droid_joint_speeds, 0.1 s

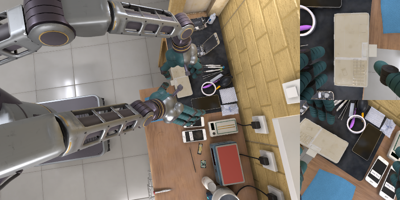R joints -32 59 -27 95 150 3 -79, 897 35 128, 59 14 -80, 51 -83 23, 202, tips 0 -119 232, 37 116 235, 0 116 235, -37 116 235. L joints 0 70 -19 49 17 55 -12, 941 202 52, 12 -27 -96, -99 -8 -10, 114, tips 0 72 232, 37 -70 235, 0 -70 235, -37 -70 235. Torso joints 92. Camera 721 -50 1007, 2 13 -99, 99 -15 0

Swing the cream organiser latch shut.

[0.05, 0.08, 0.05, -0.13, -0.02, -0.05, 0.02, 0.00, 0.000, 0.000, 0.000, 0.000, 0.000, 0.000, 0.000, 0.000, 0.000, 0.000, 0.000, 0.000, 0.02, 0.05, 0.01, -0.03, 0.00, -0.02, 0.00, 0.48, 0.000, -0.032, -0.001, 0.000, 0.019, 0.000, 0.000, 0.019, 0.000, 0.000, 0.018, 0.000, 0.000]
